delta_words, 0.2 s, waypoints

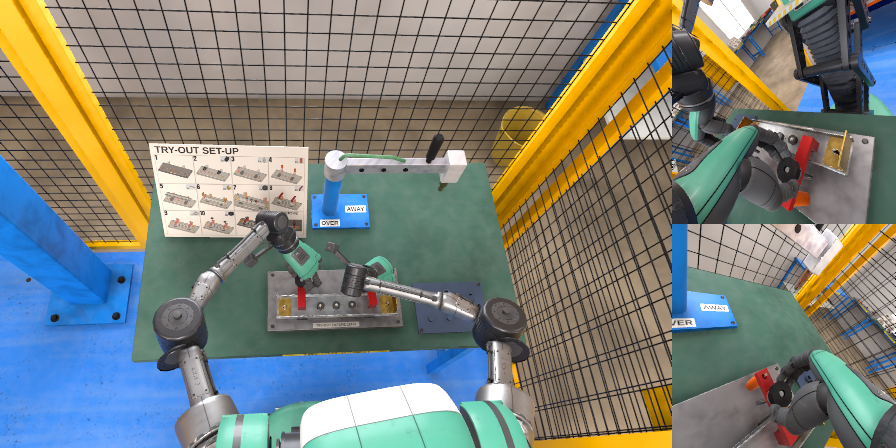R 196 1224 445, 0 100 0, 78 0 62, 30, tips 16 24 124, 23 69 125, 6 70 125, -10 43 56, -22 42 51. L 5 1221 435, 1 100 1, -80 0 61, 30, tips 16 -25 124, 24 -70 125, 5 -69 125, -10 -43 56, -22 -41 51. Base. Camera 1336, 7 89 44, 100 -8 0

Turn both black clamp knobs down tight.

R right 0 cw 36 close 13t501500500i500500500m501500500r500500500l500500500 L right 1 down 1 away 1 cw 35 close 13t501500500i500501500m500500500r500500500l501501502 B500500500
